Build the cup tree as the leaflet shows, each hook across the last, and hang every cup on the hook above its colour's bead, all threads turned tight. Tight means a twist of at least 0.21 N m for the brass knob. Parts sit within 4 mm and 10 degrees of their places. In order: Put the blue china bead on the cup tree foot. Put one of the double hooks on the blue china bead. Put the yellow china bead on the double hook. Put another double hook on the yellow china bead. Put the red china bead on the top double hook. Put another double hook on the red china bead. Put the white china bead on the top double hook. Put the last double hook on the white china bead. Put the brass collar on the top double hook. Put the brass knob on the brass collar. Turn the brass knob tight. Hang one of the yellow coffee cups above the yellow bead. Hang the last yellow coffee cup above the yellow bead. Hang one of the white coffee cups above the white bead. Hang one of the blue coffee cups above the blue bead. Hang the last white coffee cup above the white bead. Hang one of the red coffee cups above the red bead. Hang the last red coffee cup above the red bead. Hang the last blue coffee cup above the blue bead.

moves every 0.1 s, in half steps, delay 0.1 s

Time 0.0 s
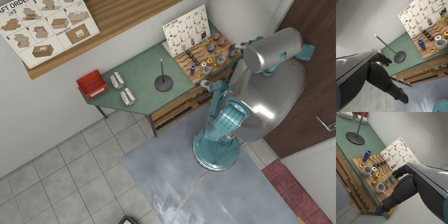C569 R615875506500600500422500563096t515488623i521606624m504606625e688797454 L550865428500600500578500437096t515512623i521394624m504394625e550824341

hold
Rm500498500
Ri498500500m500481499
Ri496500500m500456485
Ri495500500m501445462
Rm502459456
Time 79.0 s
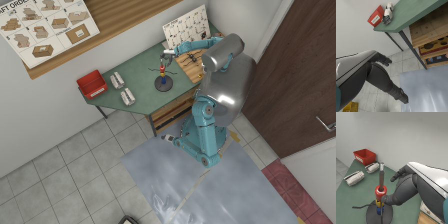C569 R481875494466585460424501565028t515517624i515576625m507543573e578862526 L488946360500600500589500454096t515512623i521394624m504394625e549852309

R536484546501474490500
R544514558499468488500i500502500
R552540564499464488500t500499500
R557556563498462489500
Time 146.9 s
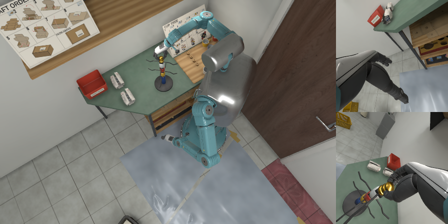C569 R475854487501600501400501506025t516528624i524567625m507567625e550821537 L489946360500600500589500454096t515512623i521394624m504394625e549852309

R497500502499600503500t500509498i499495499m500496499
R497500502501558502500t500502500i500499500m500499500
R498502504500504500500t501500500i500501500m500501500
R499502503500446500500t501500500i500503500m500502500
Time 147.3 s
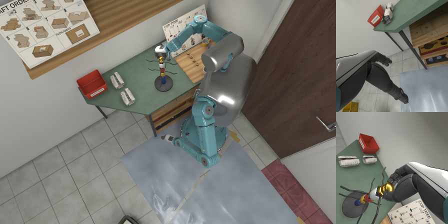C569 R474854487500600501412500547027t516525625i524567625m507567625e543822531 L488946360500600500589500454096t515512623i521394624m504394625e549852309

R499502503499408498500t500500499i500503500m500503500e557496546
R499502503499392498500t499499499i500504500m500504500
R498500501498390501500t499497500m500504500
R499498498498390501500m500503500
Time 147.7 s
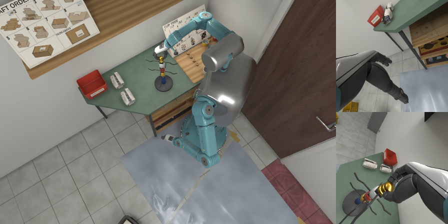C569 R474855488501600501402501479033t516524624i524572625m507571625e552821538 L488946360500600500589500454096t515512623i521394624m504394625e549852309

R499496498498390501500t499497500i500501500m500502500
R497498499498392501500i500501500
R497500499498392501500
R498500501500392500500
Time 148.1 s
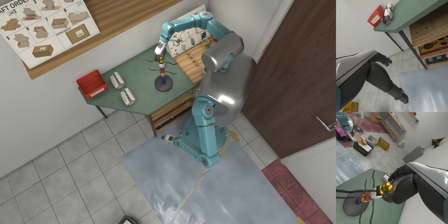C569 R474855488500600501445501416037t516521624i524573625m507573625e549822536 L488946360500600500589500454096t515512623i521394624m504394625e549852309

R500498500500390500500
R499500498500390500500
R499500498500392500500t500504500i500496500m500495500
R501500497502392499500e425448413
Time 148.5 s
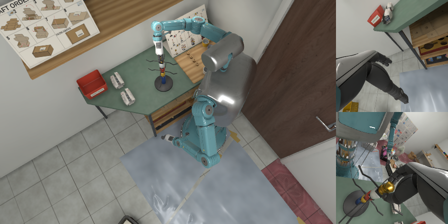C569 R474855488500600500520500402036t515521624i524572625m507572625e533819522 L488946360500600500589500454096t515512623i521394624m504394625e549852309

R500498500502408499500t500504500i500495500m500495500e439436420
R499496503503448501500t500503500i500495500m500495500
Rt499503500m500495500
Rt499499500i500499500m500499500
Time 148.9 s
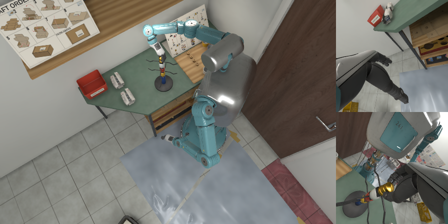C569 R474854487500600500559500419027t516525624i524567626m507567626e526811512 L488946360500600500589500454096t515512623i521394624m504394625e549852309

Rt500504499i500498499m499497498
R499502503500502500500t501511498i499495499m499494498
R499502503500534500500t501515496i499492498m500492497
R499502503501576502500m500492497
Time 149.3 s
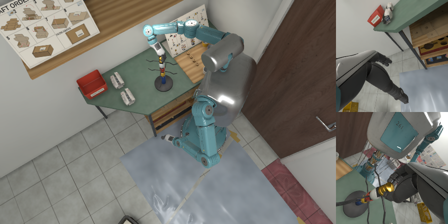C569 R474854487500600500552500414025t515527624i524567625m506567625e527811514 L488946359500600500589500454096t515512623i521394624m504394625e549852309

R499502503501602502500t501514497i499491498m500491497e574520595
R499502503498610501500
R499502503498610501500
R499502503498610501500
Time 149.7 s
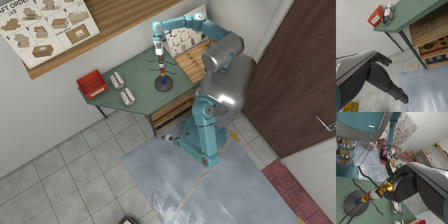C569 R474854487500600501480501402024t515527624i524566625m507567625e542815532 L489946360500600500589500454096t515512623i521394624m504394625e549852309

R499502503498608501500e566484552
R499502503498604501500
R499502503498598501500
R499502503498596501500e519506511
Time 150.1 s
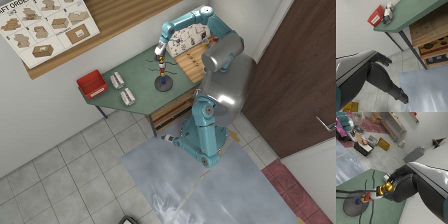C569 R474855487501600501419501441024t515527624i524566625m507566625e553811540 L489946360500600500589500454096t515512623i521394624m504394625e549852309

R499502503499598503500
R499502503501602502500
R498502501501606502500
R498502501498610501500
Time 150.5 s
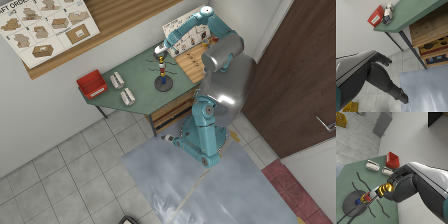C569 R474855487501600501400500509024t515527624i524566625m507566625e550812538 L489946360500600500589500454096t515512623i521394624m504394625e549852309

R499500503499594503500t501509498i499495499m500495499
R499502503501552502500t500502500i500499500m500499500
R498502504500518500500t500499500i500501500m500501500
R499502503i500502500m500502500
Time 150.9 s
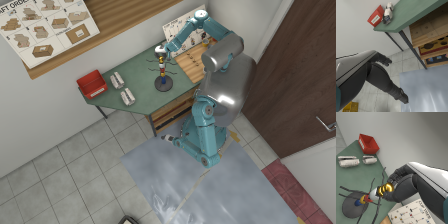C569 R474854488500600500414500550027t515524625i524566626m507566626e542813532 L488946360500600500589500454096t515512623i521394624m504394625e549852309

Rt500499500i500503500m500503500
Rt500499500i500504500m500504500
Rt500496500i500506500m500506500
hold
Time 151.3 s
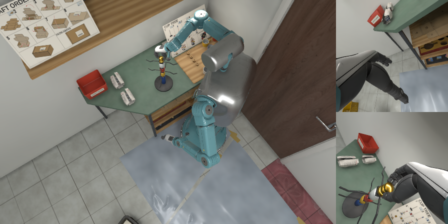C569 R474855488500600500414500550034t515522625i524571626m507571626e542813532 L488946360500600500589500454096t515512623i521394624m504394625e549852309

hold
Rt500499500
R499500498500482500500
R500500500502442499500t500501500
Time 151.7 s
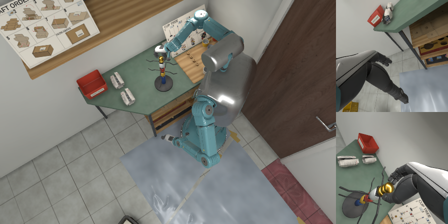C569 R474855488500600500411500546039t515520625i524574626m507574626e543813533 L488946360500600500589500454096t515512623i521394624m504394625e549852309

R501500502500406500500
R501500502500392500500
R500500500500394500500e543490529
R497498499498398501500
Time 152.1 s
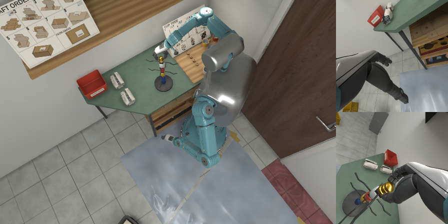C569 R475855488501600501403501478038t515520625i524574626m507574626e553813540 L489946360500600500589500454096t515512623i521394624m504394625e549852309

R497498502498400501500
R498498501498400501500
R500500500500398500500
R500500500500394500500
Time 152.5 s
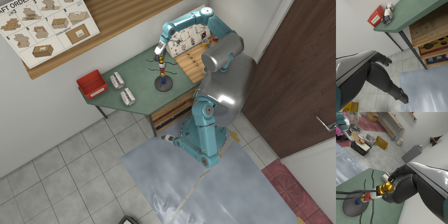C569 R474855488500600501441501419038t515521625i524574626m507574626e550815538 L489946360500600500589500454096t515512623i521394624m504394625e549852309

R499500498500390500500
R499500498500388500500
R499500498502388499500t500502500i499498500m500498500e415472417
R500500500502388499500t500506500i499494500m500494500
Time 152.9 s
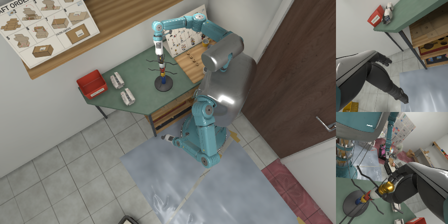C569 R474855488500600500517500401037t515521625i524573626m507574626e535814524 L488946360500600500589500454096t515512623i521394624m504394625e549852309

R500498500503388501500
R502500499502418499500t500505500i500494500m500494500
R500498500503462501500t500505500i500499500m500494500
Rt499501499m500496499
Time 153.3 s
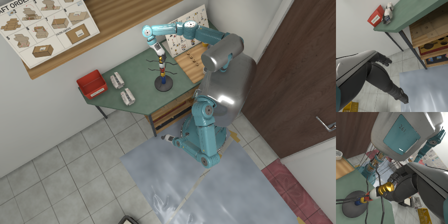C569 R474855487500600499567500426027t516525625i524568626m507567626e524810508 L488946359500600500589500454096t515512623i521394624m504394625e549852308

Rt499506498i500496499
Rt500512497i499492498m499495497
R499500503502514499500t501517495i499490497m499492496
R499500503502554499500t501514497i499492498m500493497e535508556
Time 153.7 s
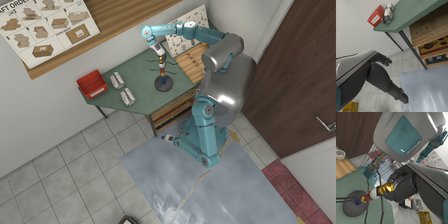C569 R474855487500600500565500424025t515527624i524567625m506567625e524811509 L488946360500600500589500454096t515512623i521394624m504394625e549852308

R499500503500592500500
R499500503498610501500t502515496i499491498m500492497
R499500503498614501500e588514598
R499498503498614501500m499491497
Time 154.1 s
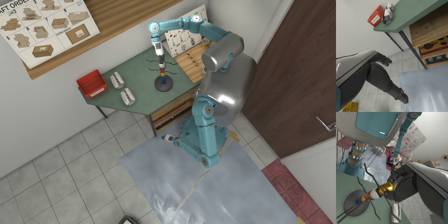C569 R474855488500600501499501400024t515528624i525567626m507567625e538814528 L489946360500600500589500454096t515512623i521394624m504394625e549852309

R498498501498612501500
R498500501498608501500
R498498501499602503500
R498498501499598503500
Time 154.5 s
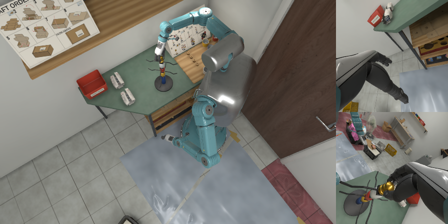C569 R474855488501600502430502429024t516528624i525567626m506567625e552812539 L489946360500600500589500454096t515512623i521394624m504394625e549852309

R498500501499594503500e517490510
R498500501497598502500e498522497
R498498501498606501500
R498498501499612503500
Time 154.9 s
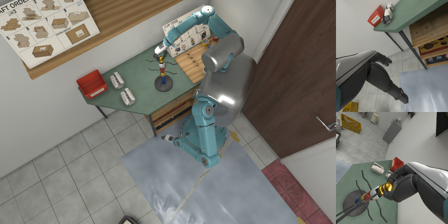C569 R475855488501600501400501492024t516527624i525567625m506566625e552813539 L489946360500600500589500454096t515512623i521394624m504394625e549852309

R496498501499612503500
R497498502499588503500t500508498i499496499m500496499e447490461
R499498503501546502500t500501500i500501500m500501500
R501498504502490499500t501500500i500502500
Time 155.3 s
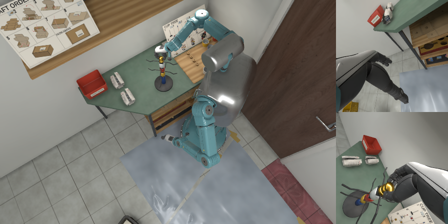C569 R474855488500600500413500549026t515525624i525567625m506566625e543812533 L488946360500600500589500454096t515512623i521394624m504394625e549852309

R501500504501436497500t501500500i500502500m500502500
R501500502501402497500t500499500i500503500m500503500e558498543
R501500502499390498500t500498500i500503500m500504500
R500500500497392499500t499496500i500505500m500505500e542490527
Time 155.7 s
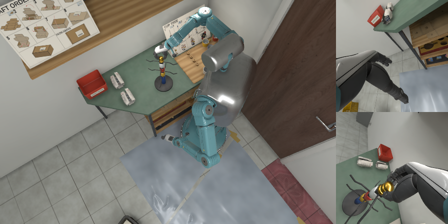C569 R475855488501600502400502493031t516524625i525571626m506569625e551812539 L489946360500600500589500454096t515512623i521394624m504394625e549852309

R499500498497396499500i499504500
R498498501498400501500i499502500
R498498501497402499500
R498500501497402499500i500499500
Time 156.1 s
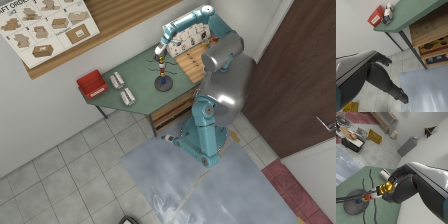C569 R475855488501600502430502429038t516521625i524574626m506573625e552813540 L489946360500600500589500454096t515512623i521394624m504394625e549852309

R497500499498398501500
R499500498500392500500
R499500498500388500500e419492429
R499500498500386500500t500503500i500498500m500498500
